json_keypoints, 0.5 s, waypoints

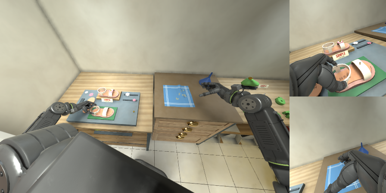R 579 -105 281, 3 84 -55, 100 -6 -5, 81, tips 13 -10 103, 18 89 104, 3 90 105, -11 90 102, -24 88 86. L 296 503 82, 16 -45 -88, -94 -34 0, 30, tips 14 -15 104, 13 -78 106, 5 -37 53, -8 -35 47, -18 -35 43. Base. Camera 121 32 665, 57 26 -78, 41 -91 0
{"right": {"points": [575.7, -205.5, 346.6, 528.6, -101.9, 283.4, 628.9, -108.0, 278.8], "thumb": [12.5, -10.4, 103.3], "index": [17.7, 89.0, 104.3], "middle": [3.3, 89.6, 105.3], "ring": [-10.5, 89.9, 102.2], "little": [-23.6, 87.9, 85.8]}, "left": {"points": [276.4, 556.9, 187.6, 272.5, 494.3, 82.3, 319.6, 511.3, 82.3], "thumb": [13.6, -15.2, 104.3], "index": [12.9, -78.2, 106.2], "middle": [5.5, -37.4, 53.5], "ring": [-8.0, -35.1, 47.4], "little": [-18.1, -34.6, 42.8]}, "base": [0.0, 0.0, 0.000]}

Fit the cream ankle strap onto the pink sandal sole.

{"right": {"points": [574.9, -206.5, 346.8, 527.8, -102.9, 283.7, 628.1, -109.0, 279.1]}, "left": {"points": [275.1, 555.9, 174.8, 278.4, 495.9, 69.5, 310.8, 507.6, 69.5], "thumb": [17.4, -54.6, 88.3], "index": [16.1, -33.7, 96.0], "middle": [5.5, -37.4, 52.5], "ring": [-9.1, -36.0, 46.5], "little": [-17.9, -34.7, 42.7]}, "base": [0.0, -0.1, 0.000]}
